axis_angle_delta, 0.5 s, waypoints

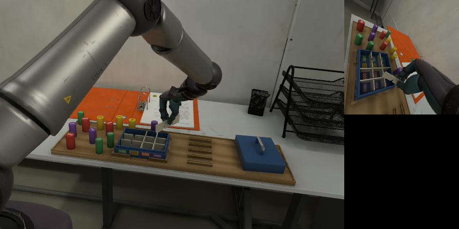R 626 -276 110, 12 2 -99, 74 67 11, 0, tips 15 39 124, 24 52 126, 6 53 125, -10 43 56, -22 42 51. Base. Camera -205 -222 538, 90 -7 -44, -4 -100 8

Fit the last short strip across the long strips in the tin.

position: -1.9 7.4 0.0; rotation: -0.05 -0.03 1.00 24.4; thumb: 0.1 0.9 -0.3; index: -0.1 -0.5 -0.2; middle: -0.1 -0.5 -0.3; ring: 0.0 0.0 0.0; little: 0.0 0.0 0.1
base: 0.0 0.0 0.0
